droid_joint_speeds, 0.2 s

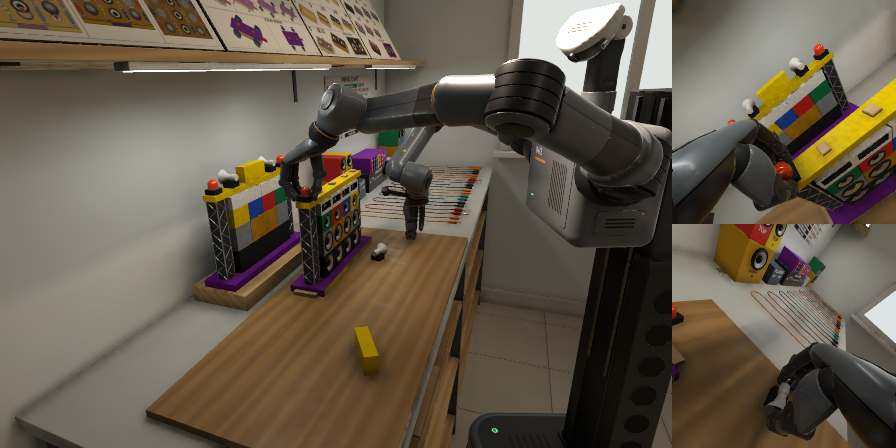R joints 95 74 -108 118 -99 97 -22, 410 -274 44, 1 -1 -100, -13 -99 1, 38, tips 17 17 124, 26 72 125, 6 72 125, -15 69 121. L joints 111 54 -97 91 92 -51 44, 685 48 260, 1 0 -100, -93 36 -1, 23, tips 17 -26 124, 25 -66 124, 6 -65 125, -14 -59 121. Torso joints 628. Base. Camera 544 947 508, 8 -94 -34, -100 -6 -5

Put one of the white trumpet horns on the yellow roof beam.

[0.00, 0.00, 0.00, 0.00, 0.00, 0.00, 0.00, 0.78, 0.005, 0.063, -0.015, -0.005, -0.032, -0.006, 0.000, -0.017, -0.004, 0.000, 0.000, 0.000, 0.00, 0.00, 0.00, 0.00, 0.00, 0.00, 0.00, 0.92, 0.000, 0.000, 0.000, 0.000, 0.000, 0.000, 0.000, 0.000, 0.000, 0.000, 0.000, 0.000, 0.000, 0.000, 0.000, 0.00]
